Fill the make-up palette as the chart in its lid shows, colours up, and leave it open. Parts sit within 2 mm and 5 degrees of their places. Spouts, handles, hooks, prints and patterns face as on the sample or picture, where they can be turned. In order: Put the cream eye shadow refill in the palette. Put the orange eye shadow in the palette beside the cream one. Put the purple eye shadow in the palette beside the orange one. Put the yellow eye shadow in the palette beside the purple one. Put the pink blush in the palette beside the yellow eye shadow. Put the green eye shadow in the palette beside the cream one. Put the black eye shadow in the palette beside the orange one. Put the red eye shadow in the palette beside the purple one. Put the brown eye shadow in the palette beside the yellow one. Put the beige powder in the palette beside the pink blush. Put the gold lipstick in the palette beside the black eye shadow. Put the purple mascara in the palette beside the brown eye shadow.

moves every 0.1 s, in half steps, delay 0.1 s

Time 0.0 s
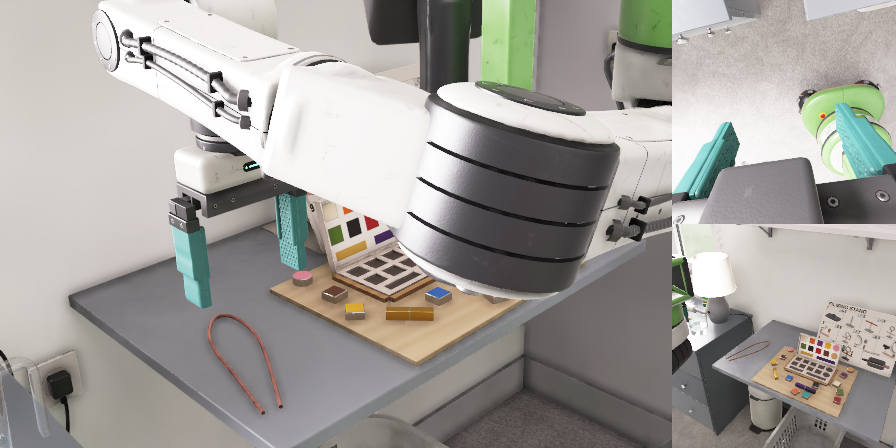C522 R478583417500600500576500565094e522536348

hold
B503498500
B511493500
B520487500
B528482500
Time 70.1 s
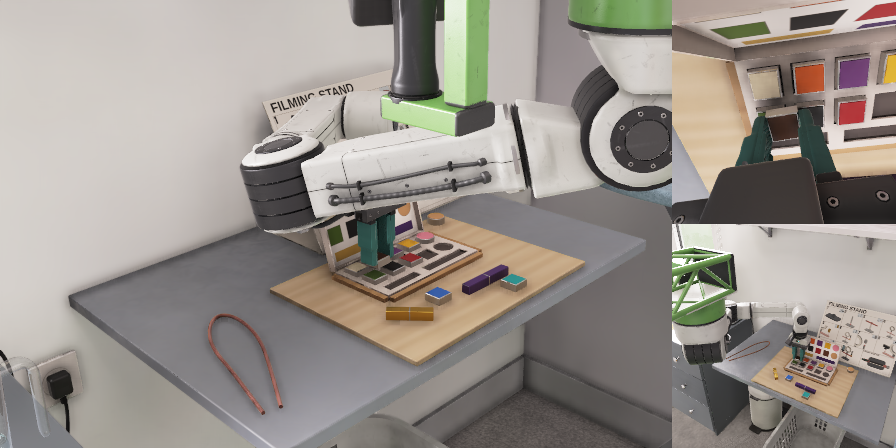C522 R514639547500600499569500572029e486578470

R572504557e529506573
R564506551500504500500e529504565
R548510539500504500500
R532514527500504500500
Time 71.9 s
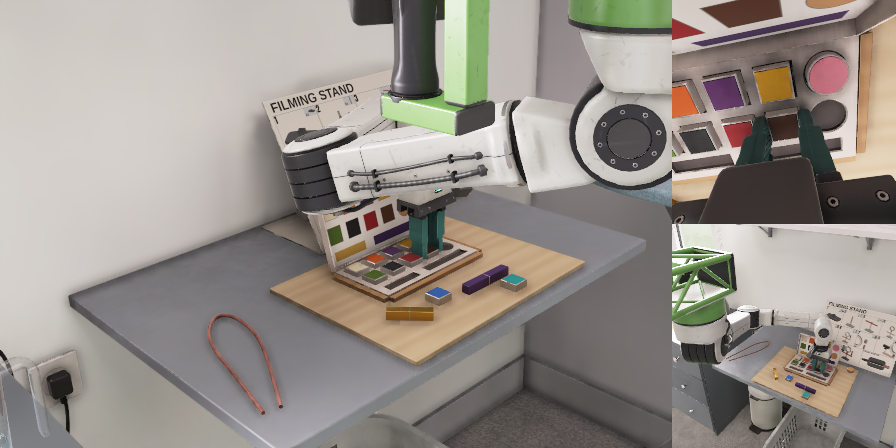C522 R533646563500600500573500568029e495582490

hold
hold
R499500498
hold
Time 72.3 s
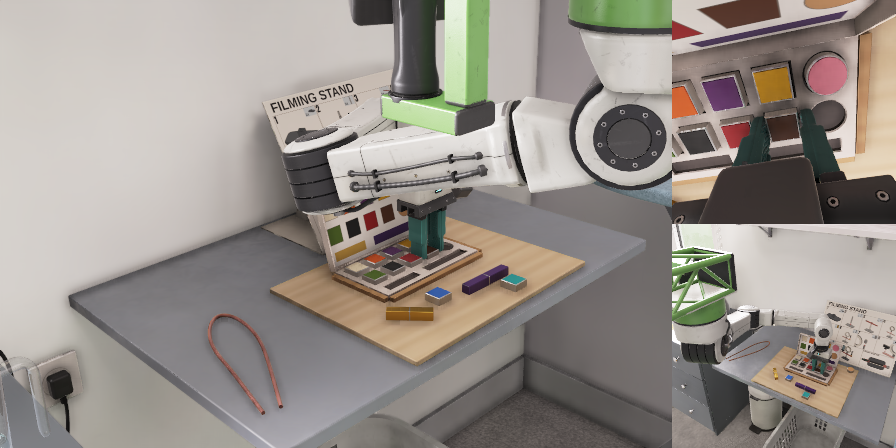C522 R533646563500600500573500568032e495582490

hold
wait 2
R500488500
R503476503
R514468520
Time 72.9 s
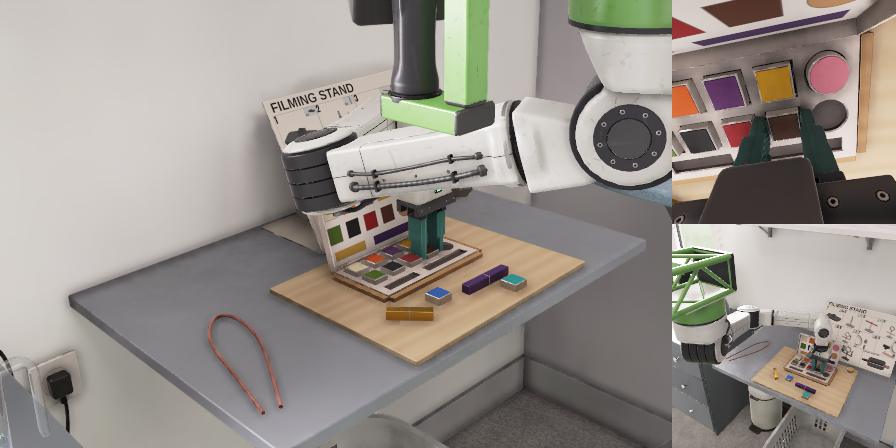C522 R533645563500600500573500568032e495582490

R529470542e520476544
R541478568
R544486587500500500512
R541496599
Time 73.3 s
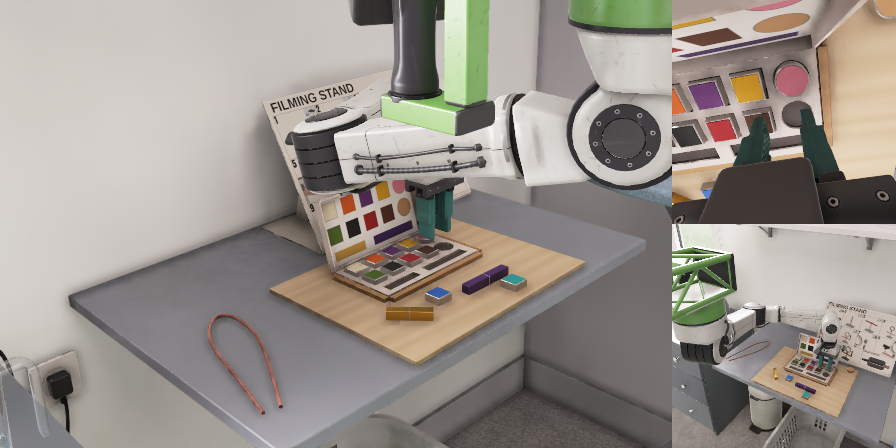C522 R540639574500600500573500568032e503577504

R530502602
R513508596
R495512585e564490555
R483512566e550488539
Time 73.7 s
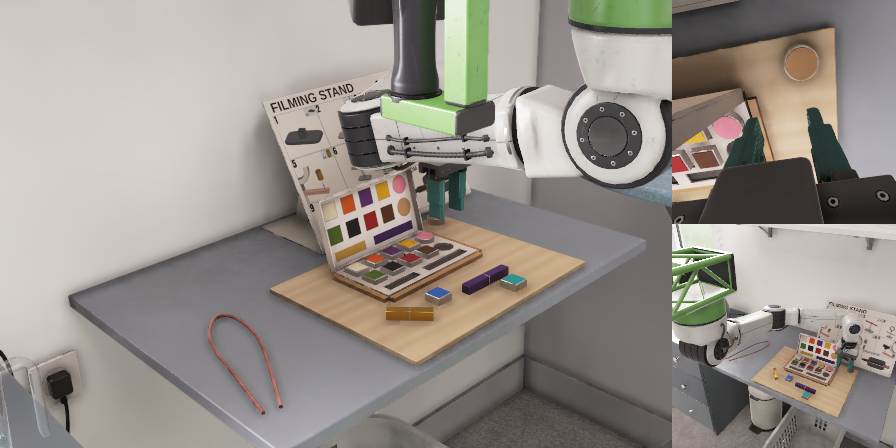C522 R545640595500600499573500568044e518576519

R479510544
R484510523
R492508508
hold
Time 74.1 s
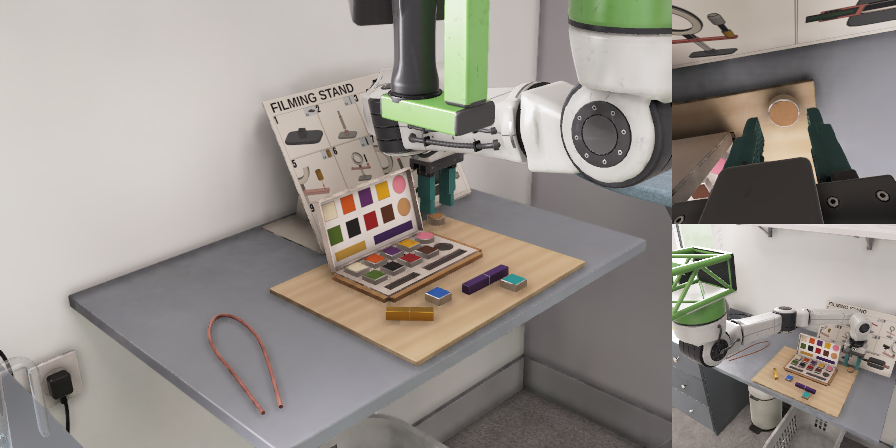C522 R542642603500600499573500568044e524575523

R500502498
R500500498
hold
hold
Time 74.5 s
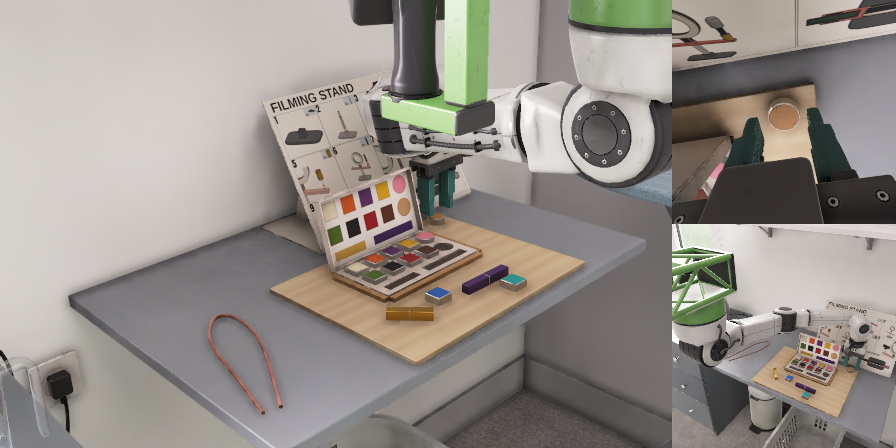C522 R542643603500600500573500568044e523575523

hold
R500510500
R500522502502502500492
R502524500
R500516500500500500500
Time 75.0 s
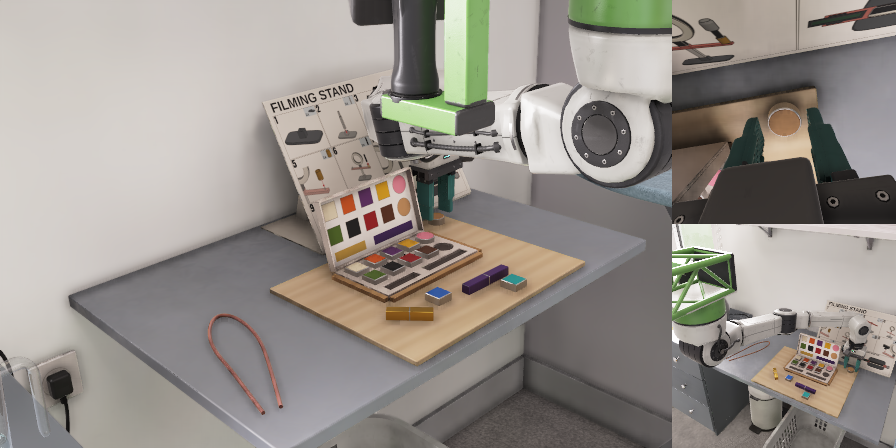C522 R542645603500600500574500568044e524577523

R500508500
hold
hold
R500498500500500500491
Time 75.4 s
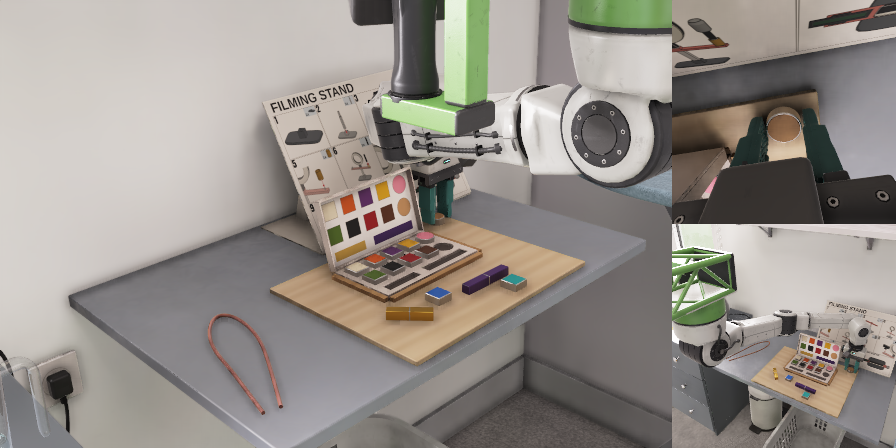C522 R542647603500600500573500568036e524578523

hold
hold
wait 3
R500488498
R501478496
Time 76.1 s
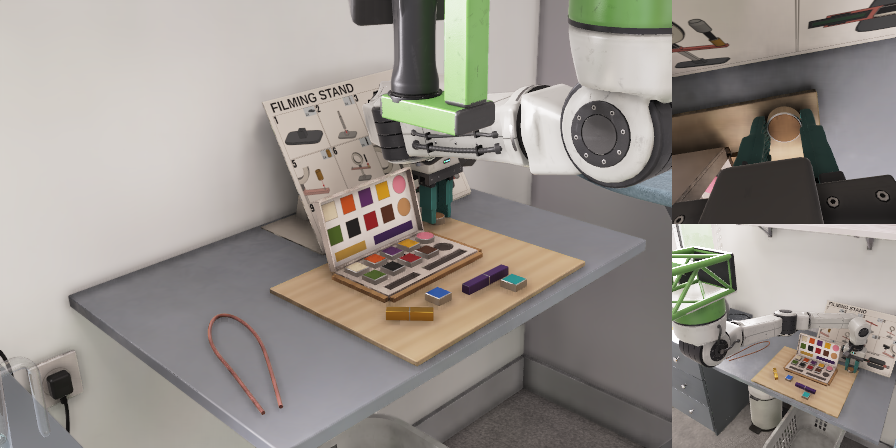C522 R542647603500600500574500568031e524577523

R511476482
R524480461
R526480438e450498463
R519482422e442500452
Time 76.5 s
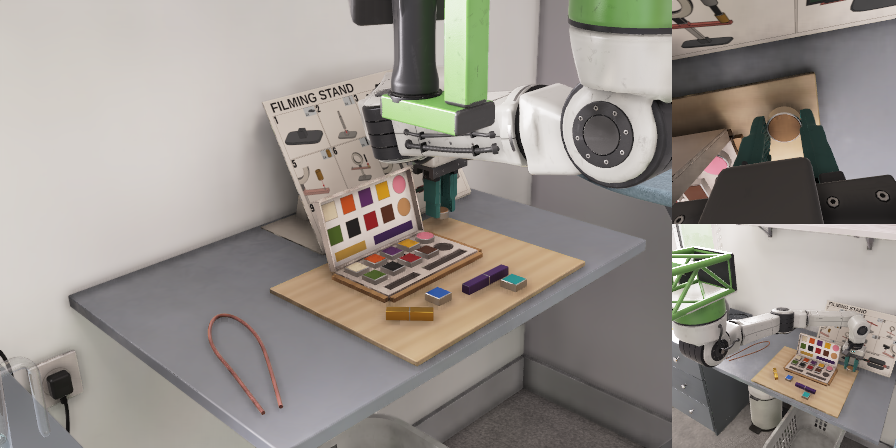C522 R544643599500600501573500568031e520577520

R505484415e438502443
R493490414e441504440
R481496421
R478504433
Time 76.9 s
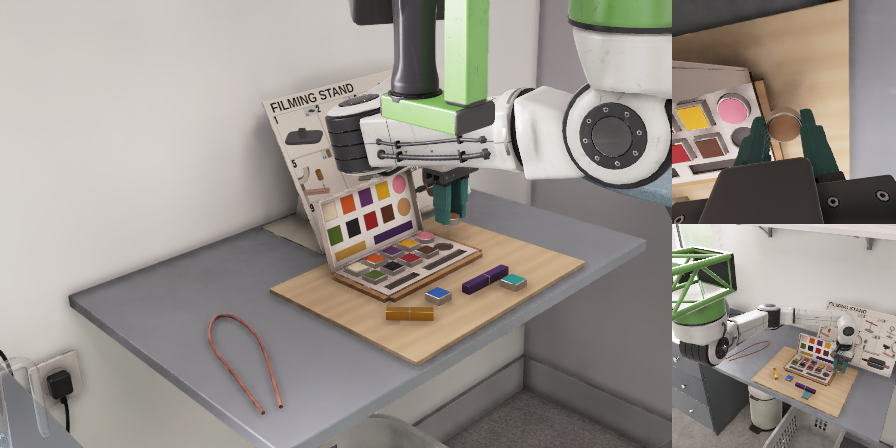C522 R545639580500600501574500568031e504577505

R480512450
R485516467
R491514485
R497510495
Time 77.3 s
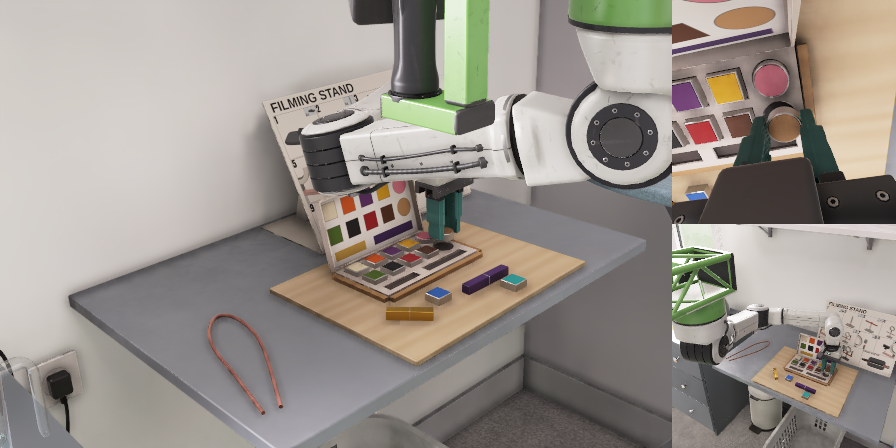C522 R541642570500600500574500568031e500580499

R500506500
hold
hold
hold
